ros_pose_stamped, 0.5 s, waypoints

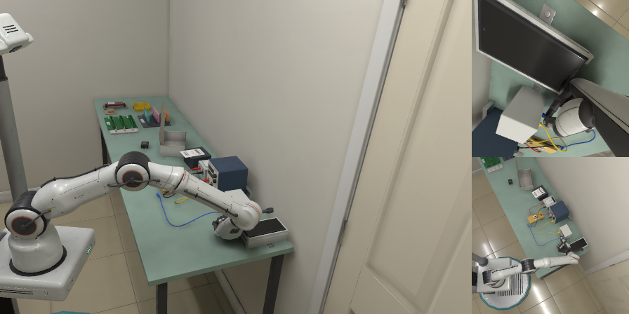R 676 341 55, -33 94 -9, -6 -11 -99, 0, tips 21 63 175, 22 84 177, 9 64 89, -14 61 80, -31 59 73. Base. Camera 654 -966 962, 3 90 -44, 100 1 9
pose: {position: {x: 0.6760, y: 0.3413, z: 0.0549}, orientation: {x: -0.733, y: -0.089, z: 0.142, w: 0.659}}
gripper: {position: 0.0000}
thumb: {thumb_x: 0.0213, thumb_y: 0.0626, thumb_z: 0.1751}
index: {index_x: 0.0223, index_y: 0.0843, index_z: 0.1772}
middle: {middle_x: 0.0090, middle_y: 0.0638, middle_z: 0.0893}
ring: {ring_x: -0.0140, ring_y: 0.0609, ring_z: 0.0798}
little: {little_x: -0.0309, little_y: 0.0593, little_z: 0.0726}
base: {forward: 0.0000, left: 0.0000, turn_left: 0.000}

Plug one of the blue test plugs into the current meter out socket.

pose: {position: {x: 0.6707, y: 0.3433, z: 0.0531}, orientation: {x: -0.732, y: -0.089, z: 0.139, w: 0.660}}
thumb: {thumb_x: 0.0263, thumb_y: 0.0963, thumb_z: 0.1584}
index: {index_x: 0.0294, index_y: 0.0481, index_z: 0.1610}
middle: {middle_x: 0.0089, middle_y: 0.0641, middle_z: 0.0896}
ring: {ring_x: -0.0142, ring_y: 0.0611, ring_z: 0.0793}
little: {little_x: -0.0307, little_y: 0.0591, little_z: 0.0728}
base: {forward: 0.0001, left: 0.0001, turn_left: 0.000}
